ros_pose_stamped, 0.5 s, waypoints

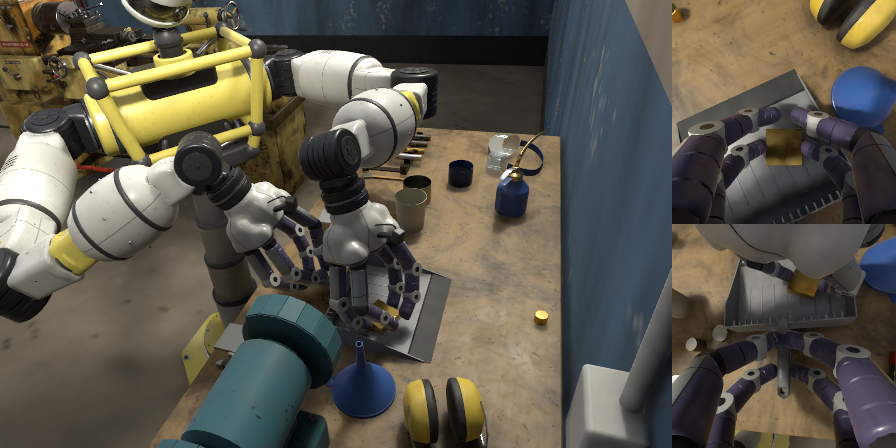R 732 38 70, 27 44 -86, 63 -75 -20, 0, tips 29 -15 231, 29 10 230, -29 21 234, -29 -22 234. L 901 117 40, 36 9 -93, 24 -97 0, 14, tips 29 22 230, 29 -17 229, -29 -39 234, -29 40 234. Camera 1481 -265 758, -73 36 -58, 50 86 -9
right_pose: {position: {x: 0.7319, y: 0.0380, z: 0.0702}, orientation: {x: -0.914, y: -0.303, z: -0.204, w: 0.175}}
right_gripper: {position: 0.0000}
right_thumb: {thumb_x: 0.0295, thumb_y: -0.0145, thumb_z: 0.2313}
right_index: {index_x: 0.0295, index_y: 0.0100, index_z: 0.2301}
right_middle: {middle_x: -0.0295, middle_y: 0.0214, middle_z: 0.2341}
right_ring: {ring_x: -0.0295, ring_y: -0.0219, ring_z: 0.2340}
left_pose: {position: {x: 0.9006, y: 0.1170, z: 0.0400}, orientation: {x: -0.975, y: -0.120, z: -0.188, w: 0.022}}
left_gripper: {position: 0.0135}
left_thumb: {thumb_x: 0.0295, thumb_y: 0.0221, thumb_z: 0.2300}
left_index: {index_x: 0.0295, index_y: -0.0170, index_z: 0.2287}
left_middle: {middle_x: -0.0295, middle_y: -0.0392, middle_z: 0.2344}
left_ring: {ring_x: -0.0295, ring_y: 0.0404, ring_z: 0.2345}

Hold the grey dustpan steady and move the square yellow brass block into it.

right_pose: {position: {x: 0.7316, y: 0.0375, z: 0.0708}, orientation: {x: -0.914, y: -0.307, z: -0.199, w: 0.177}}
right_index: {index_x: 0.0295, index_y: 0.0096, index_z: 0.2298}
right_middle: {middle_x: -0.0295, middle_y: 0.0096, middle_z: 0.2294}
right_ring: {ring_x: -0.0295, ring_y: -0.0095, ring_z: 0.2295}
left_pose: {position: {x: 0.9002, y: 0.1165, z: 0.0431}, orientation: {x: -0.975, y: -0.120, z: -0.187, w: 0.021}}
left_gripper: {position: 0.0800}
left_thumb: {thumb_x: 0.0295, thumb_y: 0.0531, thumb_z: 0.2351}
left_index: {index_x: 0.0295, index_y: -0.0518, index_z: 0.2340}
left_middle: {middle_x: -0.0295, middle_y: -0.0554, middle_z: 0.2350}
left_ring: {ring_x: -0.0295, ring_y: 0.0551, ring_z: 0.2351}
